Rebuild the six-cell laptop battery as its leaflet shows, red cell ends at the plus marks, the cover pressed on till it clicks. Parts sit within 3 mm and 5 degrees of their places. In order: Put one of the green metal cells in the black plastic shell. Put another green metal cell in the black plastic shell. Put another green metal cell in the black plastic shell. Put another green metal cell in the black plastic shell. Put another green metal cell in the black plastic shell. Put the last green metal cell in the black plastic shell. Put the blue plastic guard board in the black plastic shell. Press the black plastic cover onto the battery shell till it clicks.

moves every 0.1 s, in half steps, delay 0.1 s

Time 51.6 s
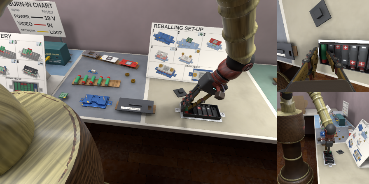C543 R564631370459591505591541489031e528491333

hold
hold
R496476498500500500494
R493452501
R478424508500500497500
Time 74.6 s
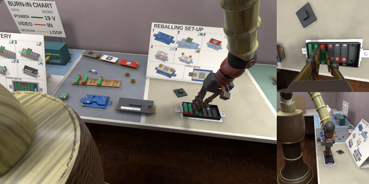C543 R574631368476597505596525488017e527487332

hold
hold
hold
hold
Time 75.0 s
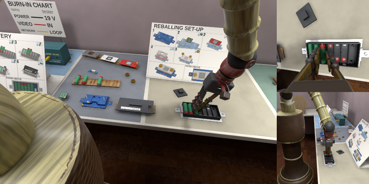C543 R574631368476597506596524489019e527486332

hold
hold
hold
R496478498500500500497
R493456501
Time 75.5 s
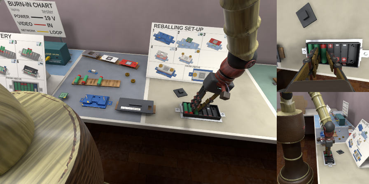C543 R574631368476597506596524489028e527486332

R478424508
R456412516499498498500
R428426529499498496500
R403456536498500494500
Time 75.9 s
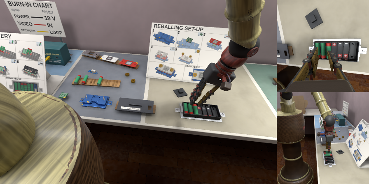C543 R570619370477597506597523489028e521475331

R392480542498500494500
R393490544499498496500
R392496542500498497500
R392498539499500496500
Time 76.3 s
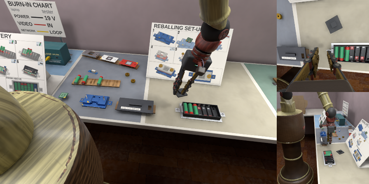C543 R550613379482598505598519489026e508463337

R391496541499500496500
R391496541499498496500
R392496542499498496500
R392496542
